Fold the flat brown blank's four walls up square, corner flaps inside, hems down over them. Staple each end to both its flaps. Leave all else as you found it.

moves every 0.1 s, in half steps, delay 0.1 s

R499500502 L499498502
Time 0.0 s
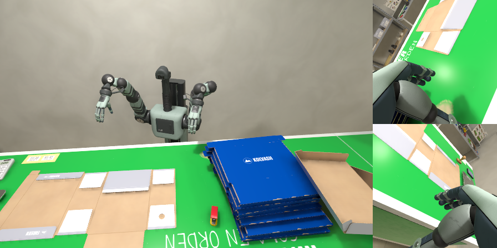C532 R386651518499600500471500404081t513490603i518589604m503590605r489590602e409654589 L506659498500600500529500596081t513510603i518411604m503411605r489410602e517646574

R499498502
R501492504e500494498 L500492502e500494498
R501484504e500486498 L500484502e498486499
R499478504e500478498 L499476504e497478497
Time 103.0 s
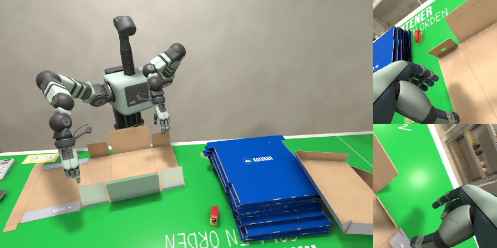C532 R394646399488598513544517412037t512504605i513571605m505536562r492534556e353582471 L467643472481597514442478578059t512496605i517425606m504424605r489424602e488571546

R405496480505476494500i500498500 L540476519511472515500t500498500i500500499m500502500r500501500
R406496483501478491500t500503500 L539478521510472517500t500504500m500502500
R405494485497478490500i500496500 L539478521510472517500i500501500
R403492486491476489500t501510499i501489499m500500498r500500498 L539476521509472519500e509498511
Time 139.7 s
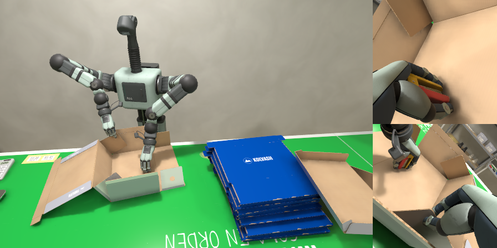C532 R407663484509600502526500403000t513536604i514544605m505538553r492536546e343577528 L447690454500600498517502599028t512482605i518442605m504442605r489447602e502597496

R542510509495500521500
R540514510495500521500
R538516510495500519500
R536518508495498519500
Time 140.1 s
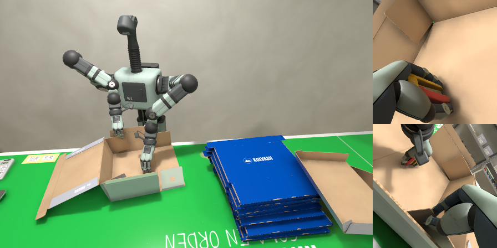C532 R414666486493600498526500403000t513536604i514544605m505538553r492536546e363573524 L448690454500600499517501599028t512482605i518442605m504442605r489447602e502597496

R534518509495498519500
R523512504496500513500
hold
hold
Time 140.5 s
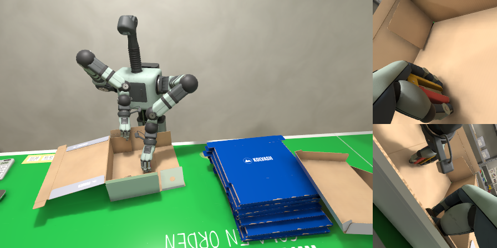C532 R418669487483598495526500403000t513536604i514544605m505538553r492536546e375574524 L448690454500600499517501599028t512482605i518443605m504442605r489447602e502597496

hold
R500496498
R498494498
hold
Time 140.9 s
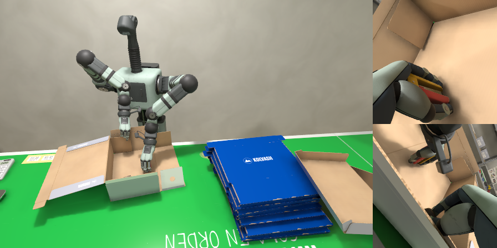C532 R418669487483598495526499403000t513536604i514544605m505538553r492536546e375573524 L448690454500600499517501599028t511483605i518443605m504442605r489447602e502597496

hold
hold
L500464500
L498428502
L496406503
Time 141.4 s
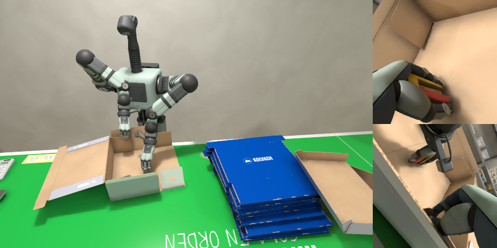C532 R418668487483598495526499403000t513536604i514544605m505538553r492536546e375573524 L448687454500600500517500599028t512482605i518442606m504441605r489447602e502595498

R497498505 L497400507
L497394505
L498396502t500489497e512458537
L498398500e512466535
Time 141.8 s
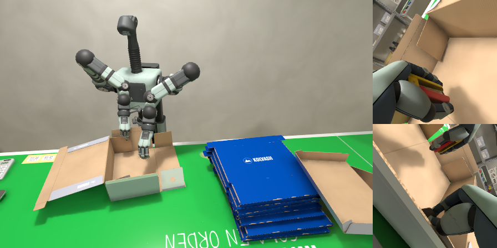C532 R418668487483598495526500403000t513536604i514544605m505538553r492536546e375573525 L448666454500600500517500599028t513482605i518442606m504441605r489447602e505583506

L497408494500500502500e502468528
L490444465499492504500e482484503
L482482436499482506500
L477504421499478508500
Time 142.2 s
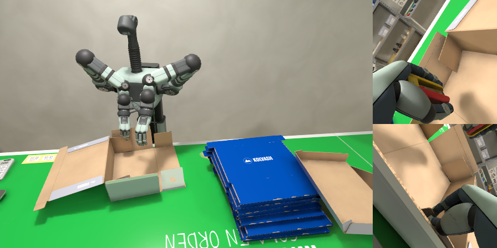C532 R418668487483598495526500403000t513536604i514544605m505538553r492536546e375573524 L447648450498600499514501599028t512482604i518442606m504441605r489447602e505577511

L478504416498478511500
L481502418498478511500
L479502422497478509500
L479502422495478509500
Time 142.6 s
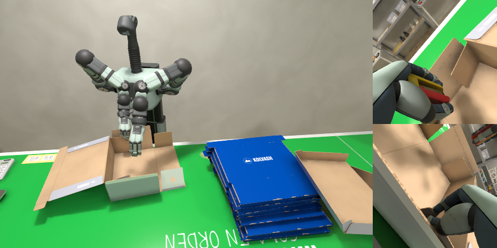C532 R418668486483598495526500403000t513536604i514544605m505538553r492536546e375573525 L442649432491600498497502600028t512482604i518442606m504441605r489447602e493581503

L479504420495478509500
L481504420495478509500t499489498
L482502424497480509500
L489500455497488507500
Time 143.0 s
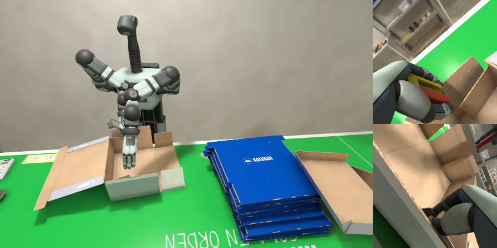C532 R418668487483598495526500403000t513536604i514544605m505538553r492536546e375573525 L437650413485599494481503598028t512482604i518442606m504441605r489447602e478588496

hold
hold
hold
hold
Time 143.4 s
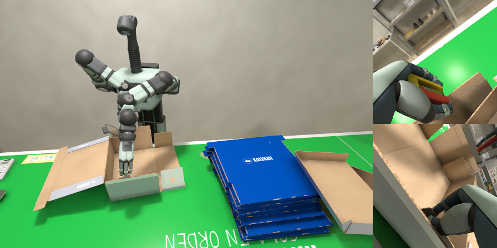C532 R418668487483598495526500403000t513536604i514544605m505538553r492536546e375573525 L435650407483598492476503597028t511482604i518442606m504441605r489447602e473591494

L498498500
Lt500494499i500503499m500502499
Lt501500500i500501500m500501500
Lt500501500i500499500m500499500r500499500
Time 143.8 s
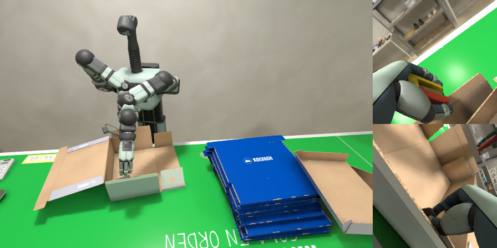C532 R418668487483598495526500403000t513536604i514544605m505538553r492536546e375573525 L435650407482598492475503597028t511483604i518442605m504441605r489447602e473591494

Li500499500
Lt500499500i500499500m500499500r500498500
Lt500499500i500499500m500499500r500498500
Lt500502500i500496500m500495500r500494500
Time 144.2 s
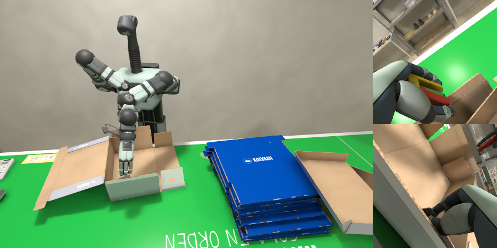C532 R418668487483598495526500403000t513536604i514544605m505538553r492536546e375573525 L435650407482598492476503597035t512486605i518440606m504439606r489446602e473591494

Li500495499m500495499r500492500
Lt501500499i500496499r501490500
Li499498499r501494500
Lt501495500i499502500m500502500r500502500
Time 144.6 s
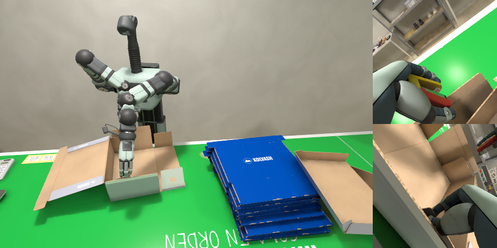C532 R418668487483598495526500403000t513536604i514544605m505538553r492536546e375573525 L435650407482598492476503597044t512489605i518434605m504433605r489437602e473591494

Li500503500r500506500
Lt500496500r500505500
Li500502500m500502500r500502500
Li500502500
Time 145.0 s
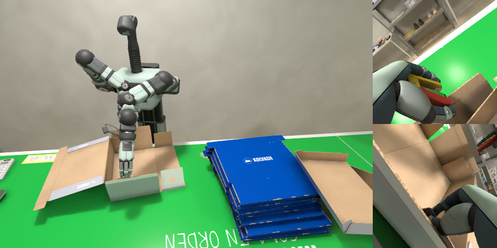C532 R418668487483598495526500403000t513536604i514544605m505538553r492536546e375573525 L435650407482598492476503597040t512487605i518435605m504434605r489440602e473591494

hold
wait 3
L497498505
hold
hold
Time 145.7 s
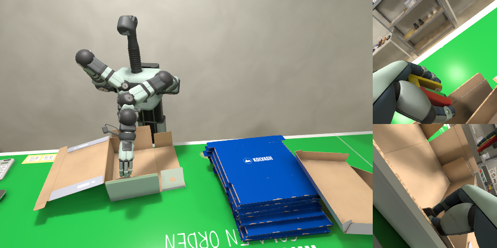C532 R418668487483598495526500403000t513536604i514544605m505538553r492536546e375573525 L435650407482598492476503597040t512487604i518435605m504435605r489440602e473591494

hold
L492508501499500496500
L486518498499500494500
L486514500
hold
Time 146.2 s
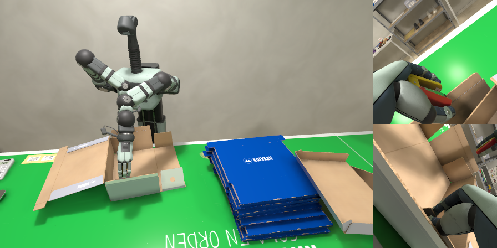C532 R418668487483598495526500403000t513536604i514544605m505538553r492536546e375573525 L433652407485599492476504597040t512487604i518435605m504435605r489440602e469593494

hold
hold
L500498502
L500504502
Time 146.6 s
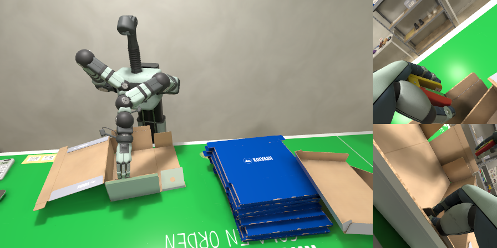C532 R418668487483598495526500403000t513536604i514544605m505538553r492536546e375573525 L433652407485599492476504597040t512487604i518435605m504435605r489440602e469593494

L500508502
L500510502
L500510502
L498510502
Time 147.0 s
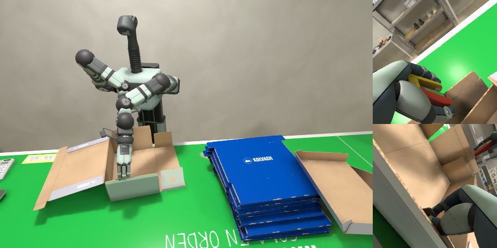C532 R418668487483598495526500403000t513536604i514544605m505538553r492536546e375573525 L433654406485599492476504597040t512487604i518435605m504435605r489440602e470594493

L498508502
L500510502
L500510502
L500510502
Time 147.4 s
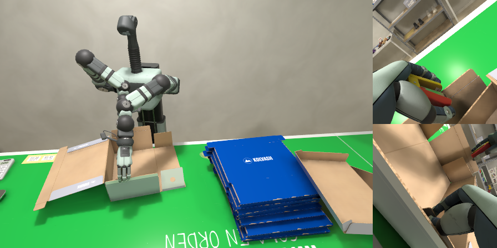C532 R418668487483598495526500403000t513536604i514544605m505538553r492536546e375573525 L433657406485599492476504597040t512487604i518435605m504435605r489440602e470595493

L500508502
L500506502
L499502504
hold
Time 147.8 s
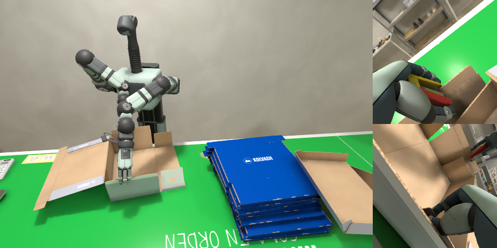C532 R418668487483598495526500403000t513536604i514544605m505538553r492536546e375573525 L433659406485599492476504597040t512487604i518435605m504435605r489440602e470596492

hold
L496498503
L483500505502502500500
L465502510506502501500
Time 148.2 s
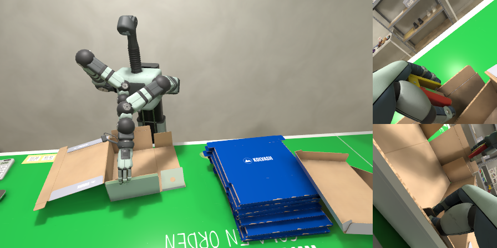C532 R418668487483598495526500403000t513536604i514544605m505538553r492536546e375573525 L433659406485598492476504597040t512487604i518435605m504435605r489440602e470596492

L458502513508502501500
L456502513508502501500
L458502513507502503500
L461504512507500503500
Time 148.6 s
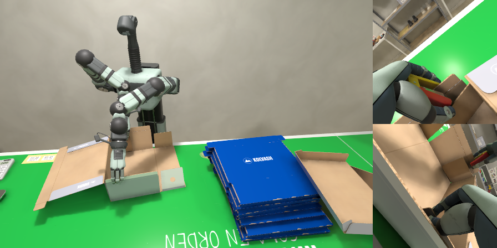C532 R418668487483598495526500403000t513536604i514544605m505538553r492536546e375573525 L425660408484599497477499597040t512487604i518435605m504435605r489440602e462599492

L477502508
hold
L501498504
hold
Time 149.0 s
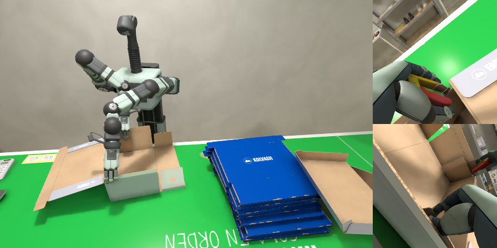C532 R418668487483598495526500403000t513536604i514544605m505538553r492536546e375573525 L419660409483599500477496597040t512487604i518435605m504435605r489440602e456601493

hold
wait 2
L503500504
hold
Rt502526486i505476486r500501500
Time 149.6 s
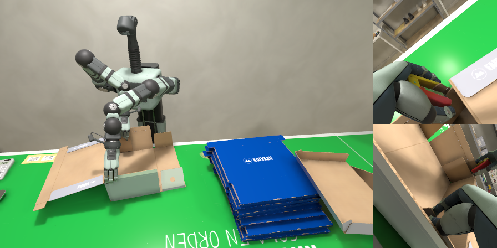C532 R418668487483598495526500403000t513536604i514544605m505538553r492536546e375573525 L419660409483599500477496597040t512487604i518435605m504435605r489440602e456601493

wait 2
L501500504
L501504504
L501510504
L501512504
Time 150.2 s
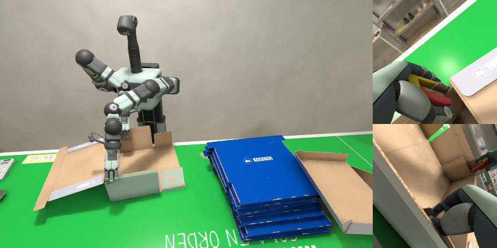C532 R418668487483598495526500403000t513536604i514544605m505538553r492537546e375573525 L420661409483599500477496597040t512487604i518435605m504435605r489440602e457601493

L501510504
L501510504
L499514504r500501500
R500498500 L500498502
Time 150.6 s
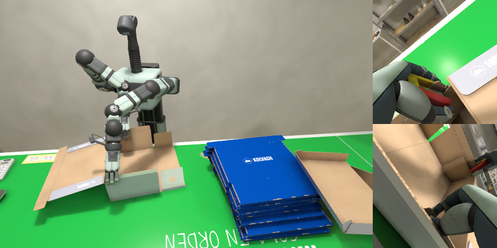C532 R418668487483598495526500403000t513536604i514544605m505538553r492537546e375573524 L420663409483599500477496597039t512487604i518436605m504436605r489440602e457602493

R500498500 Lm500499500
hold
hold
hold
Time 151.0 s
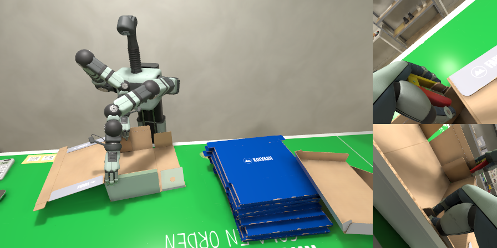C532 R418668487483598495526500403000t513536604i514544605m505538553r492537546e375573525 L420662409483599500477496597040t512488604i518436605m504435605r489441602e456602493

hold
L503500506
L514500510
L529498514
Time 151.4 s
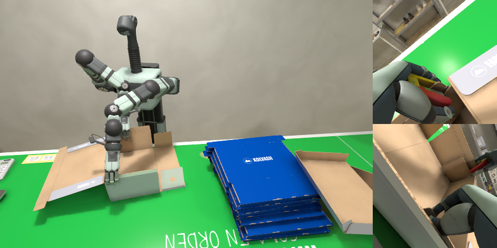C532 R418668487483598495526500403000t513536604i514544605m505538553r492537546e375573525 L420662409483599500477496597040t512488604i518436605m504435605r489441602e457602493

L535498515500502500500
L534500513
L528508510
L521516507
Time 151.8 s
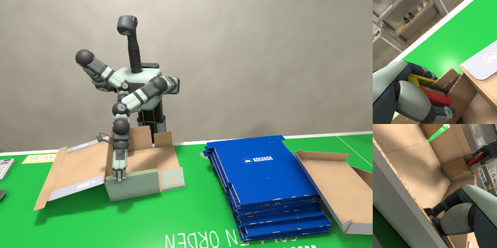C532 R418668487483598495526500403000t513536604i514544605m505538553r492537546e375573525 L427663411483599500478496597040t513488604i518436605m504434605r489441602e466597492

L517522505
L515526506
L509520507
Li500501500
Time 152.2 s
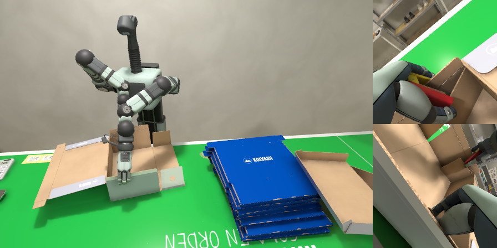C532 R418668487483598495526500403000t513536604i514544605m505538553r492537546e375573524 L431665412483598500478496597042t514489605i518435605m504435605r489441602e471597492

hold
L499516506
L499514506
L499502506
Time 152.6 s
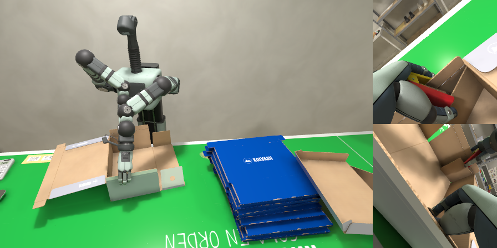C532 R418668487483598495526500403000t513536604i514544605m505538553r492537546e375573524 L431665412483598500478496597042t514490605i518435605m504435605r489441602e471597492

L499488506
L497476505
L494472503498500500500
L496480503
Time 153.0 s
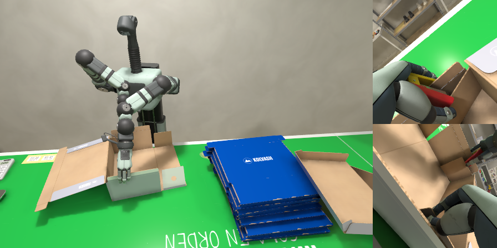C532 R418668486483598495526500403000t513536604i514544605m505538553r492537546e375573525 L431662412483599501478495597041t512489605i518435605m504435605r489441602e471596492

L498490502m500501500
hold
hold
L490500502501500496500
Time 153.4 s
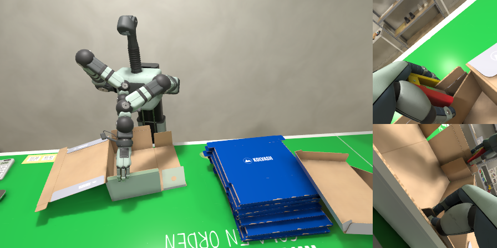C532 R418668487483598495526500403000t513536604i514544605m505538553r492537546e375573525 L431660412483599500478496597041t512488604i518435605m504435605r489441602e470595493

L480500499501500494500
L473498498501500494500
L474498500501498494500
L474500500501498494500
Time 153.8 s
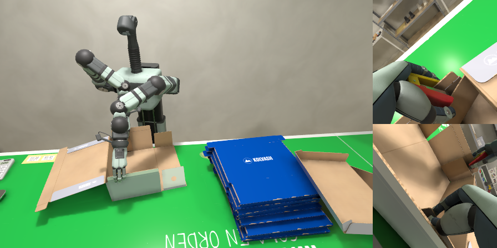C532 R418668487483598495526500403000t513536604i514544605m505538553r492537546e375573525 L426660411487599501478496597041t512488604i518435605m504435605r489441602e464597493

L476500500501500494500
L478500500501500494500
L480500499501500494500
L484496503501500496500
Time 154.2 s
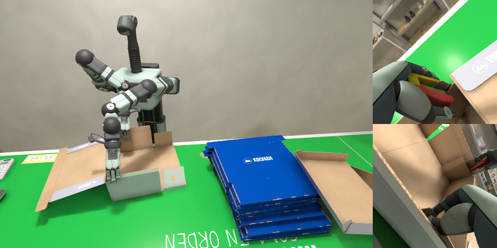C532 R418668487483598495526500403000t513536604i514544605m505538553r492537546e375573525 L421661410492600502477496597041t512488604i518435605m504435605r489441602e453601494

hold
hold
hold
hold
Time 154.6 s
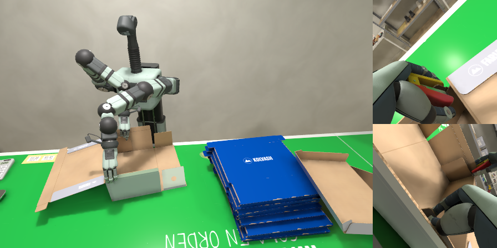C532 R418668487483598495526500403000t513536604i514544605m505538553r492537546e375573525 L420661410493600503477496597041t512488604i518435605m504435605r489441602e448604495

hold
L503500506
hold
hold
hold
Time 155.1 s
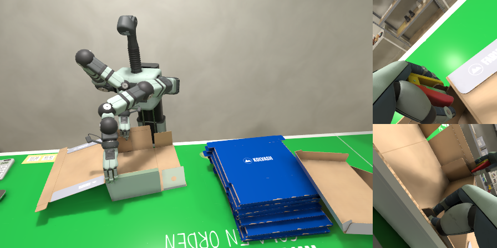C532 R418668487483598495526500403000t513536604i514544605m505538553r492537546e375573525 L420661410493600503477496597041t512488604i518435605m504435605r489441602e449604495

L501500504
L501506504
L501510504
L503510504
L503510506
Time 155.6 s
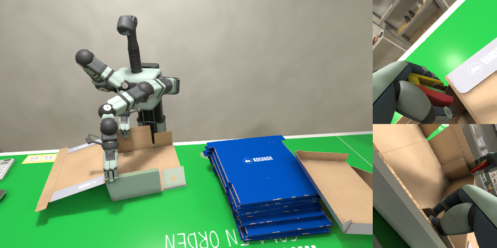C532 R418668487483598495526500403000t513536604i514544605m505538553r492537546e375573525 L420662410493600503477496597041t512488604i518435605m504435605r489441602e449605494

L501510506
L501510504
L501508504
R500498502 L501498504
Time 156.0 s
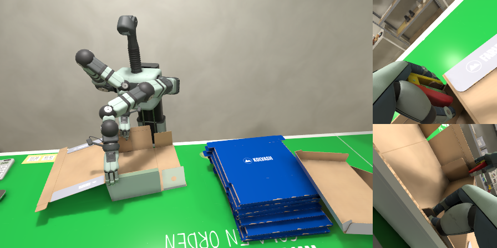C532 R418668487483598495526500403000t513536604i514544605m505538553r492537546e375573525 L420664410493600502477496597041t512488604i518435605m504435605r489441602e450605494

R500498500
hold
hold
L501500506t501497500
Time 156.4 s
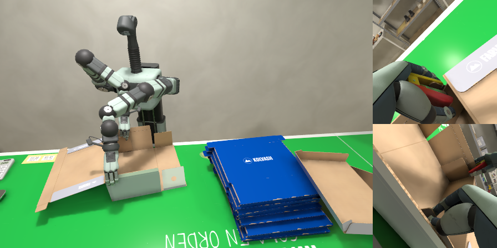C532 R418668487483598495526500403000t513536604i514544605m505538553r492537546e375573525 L420664410493600503477496597041t512488604i518435605m504435605r489441602e449605494

Li500502500
hold
L501500504
L499496504
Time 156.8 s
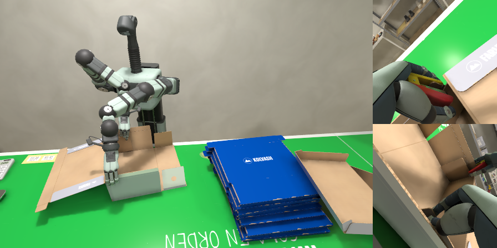C532 R418668487483598495526500403000t513536604i514544605m505538553r492537546e375573525 L420664410493600503477496597040t513488605i518435605m504435605r489441602e449605494

L499494504
L497496505
L494498503
L497498505
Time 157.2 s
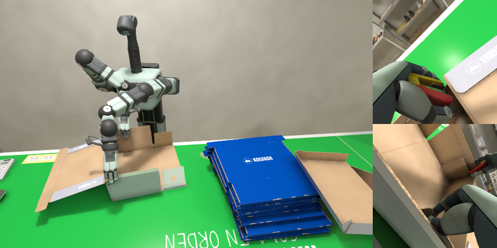C532 R418668487483598495526500403000t513536604i514544605m505538553r492537546e375573525 L419663410493600503477496597040t513488605i518435605m504435605r489441602e448606495

hold
hold
hold
L501500504
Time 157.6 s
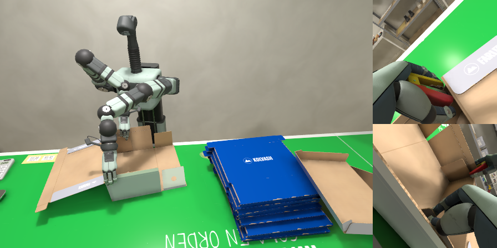C532 R418668487483598495526500403000t513536604i514544605m505538553r492537546e375573525 L419663410493600503477496597040t513488605i518435606m504435605r489441602e448606495

L501506504
L503510506
L503510506
L503508504
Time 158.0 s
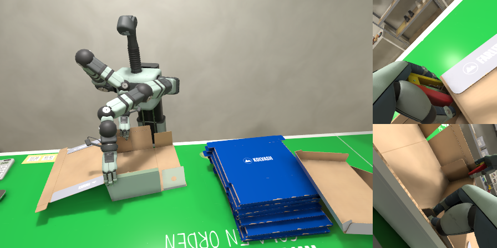C532 R418668487483598495526500403000t513536604i514544605m505538553r492537546e375573525 L419665410493600503477496597040t513488605i518435606m504435605r489441602e448607494

hold
L501502506
hold
hold
